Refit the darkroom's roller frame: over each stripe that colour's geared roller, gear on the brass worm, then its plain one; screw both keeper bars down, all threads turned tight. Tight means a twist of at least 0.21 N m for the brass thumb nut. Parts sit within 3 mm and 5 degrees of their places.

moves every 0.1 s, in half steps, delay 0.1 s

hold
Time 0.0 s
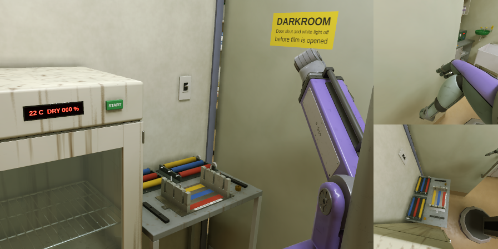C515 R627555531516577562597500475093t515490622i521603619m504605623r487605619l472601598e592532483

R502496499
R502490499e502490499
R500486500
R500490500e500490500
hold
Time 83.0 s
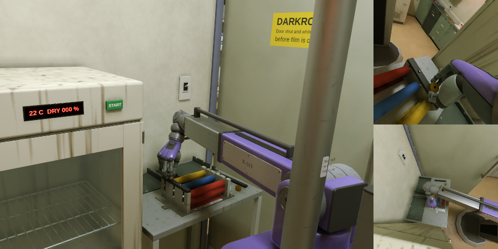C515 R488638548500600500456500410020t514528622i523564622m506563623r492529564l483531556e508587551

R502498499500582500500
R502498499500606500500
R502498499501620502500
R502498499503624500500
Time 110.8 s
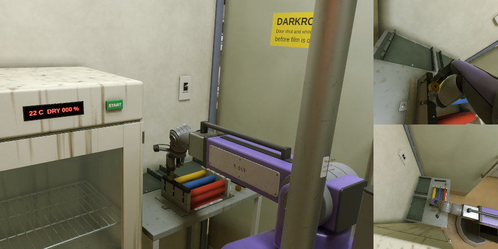C515 R488639548499600499494501600019t514530622i524564623m506566622r492528565l483531556e510587501

R504496502502614496500t502514496i499493499m499493498
R504496502500612497500t502514496i499494499
R506496501499614498500t501513496m500494498
R504498499500614500500t501511497i499496499m500496499
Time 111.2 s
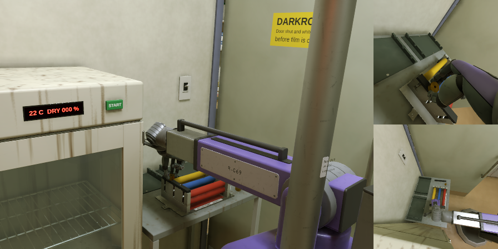C515 R488639549500600500565500576019t515529622i524563623m506565623r492528565l483531556e492587504

R504498499499614498500t501509497i500498499m500498499
R506498498499612498500t500507498m500499499r499501499l501500502
R506496498499606498500t500506498i500499499r499501500l501500503
R506496498499570498500t501508498i499498500m500497499r500501501l501500504
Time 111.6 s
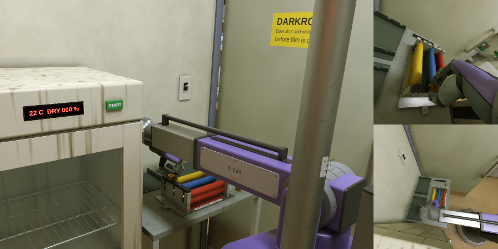C515 R488639548500600501600500510021t515529622i524563622m506566622r492529565l483531557e478588520

R504496499497532500500t502513496i499495499m500495498r500501500l501500502
R503498498t503519493i499493498m500493497r500500498
Rt503518494i499494499r500500497l500500499
Rm499494498
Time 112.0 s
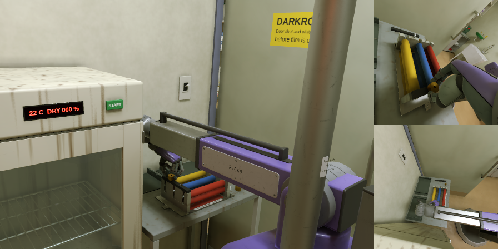C515 R488639548501600500599499487019t514529622i524563622m507565622r492529566l483531558e476588528

R503496498498498501500t501508498i499497500m500497500r500500499
R504498499498496501500t499500500i500500499m500500501r500500501l500500501
R504498499498482501500t500499500i500501500m500501500
R503500498500462500500i500501499
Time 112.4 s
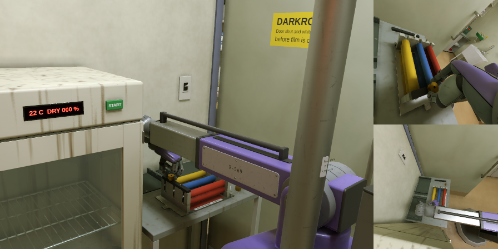C515 R489639549501600500599499488022t515527622i524563623m507565623r492529566l483531558e476588528

R502500499500436500500t500500499i500502499m500502499
R502500499501408502500t499500500
R502498499500388503500t499497500i500503500m500503500
R502496499500380500500
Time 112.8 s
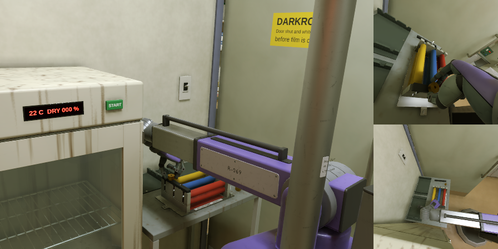C515 R488639549500600500593500536025t515526622i524565622m506567622r492529566l483531558e479588519

R502496499500380500500r500500501l501500502
R502498499501380502500i500503501m500502501r500500505l500501504
R500498497501380502500r499499506l500501507
R500498497502380503500i500503500r499500505l500500505
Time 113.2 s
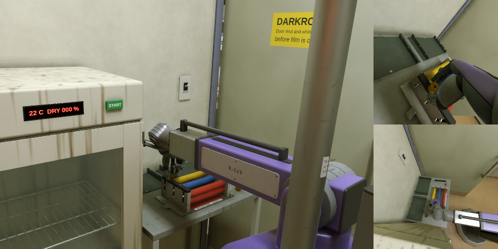C515 R488639549501600499539501592030t514524622i524569623m506570623r492529569l483531561e494587504

R500496497502380503500t501500500m500501500l500499506
R502496499501380504500r500501503l500500505
R503496500501380502500r500501503
R503496500501380502500r500501502
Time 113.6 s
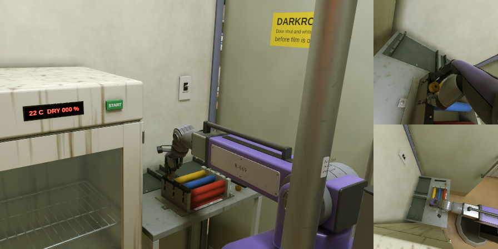C515 R488639548501600499460502592032t515524622i524571623m506571623r492529575l482531567e513587502

R503496500501380504500r500501501l500501502
R503496500499380506500r500501501l500501502
R503496500498380504500l500501502
R502496499500380503500
